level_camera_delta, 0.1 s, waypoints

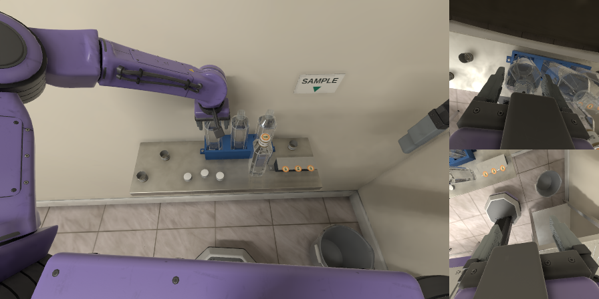R 377 304 196, 0 100 0, 100 0 -5, 94. L -37 531 422, -1 97 22, 100 0 5, 72. Base. Head 3 59. Camera 705, 0 85 52, 100 0 0

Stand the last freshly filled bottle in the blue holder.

R499500501 L500501499500500500500 B500500500 E495499
